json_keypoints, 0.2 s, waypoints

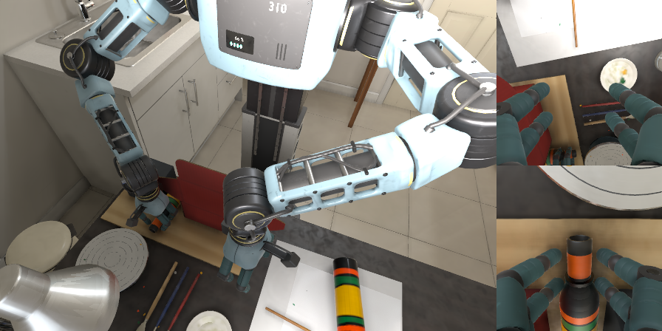R 384 -183 40, 0 0 -100, 2 -100 0, 35, tips 19 -26 131, 19 26 131, -19 26 131, -19 -26 131. L 479 132 239, 1 5 -100, 99 -15 0, 62, tips 19 39 131, 19 -39 131, -19 -39 131, -19 38 131. Base. Camera 678 189 785, -61 -21 -76, -38 93 4
{"right": {"points": [384.1, -183.6, 159.6, 383.2, -155.7, 39.6, 384.4, -211.2, 39.5], "thumb": [18.6, -25.9, 131.4], "index": [18.6, 25.8, 131.1], "middle": [-18.6, 25.7, 131.4], "ring": [-18.6, -25.8, 131.1]}, "left": {"points": [477.2, 125.3, 359.0, 519.0, 125.4, 239.3, 438.3, 137.9, 239.1], "thumb": [18.7, 38.9, 131.3], "index": [18.6, -39.0, 131.4], "middle": [-18.6, -38.7, 131.2], "ring": [-18.6, 38.4, 131.1]}, "base": [0.0, 0.0, 0.000]}

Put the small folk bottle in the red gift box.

{"right": {"points": [384.1, -183.6, 159.6, 383.3, -161.3, 39.7, 384.3, -205.6, 39.6], "thumb": [18.5, -20.0, 131.4], "index": [18.6, 20.9, 131.1], "middle": [-18.6, 21.4, 131.4], "ring": [-18.6, -20.8, 131.1]}, "left": {"thumb": [18.7, 38.5, 131.3], "index": [18.6, -39.5, 131.4], "middle": [-18.6, -39.1, 131.2]}}
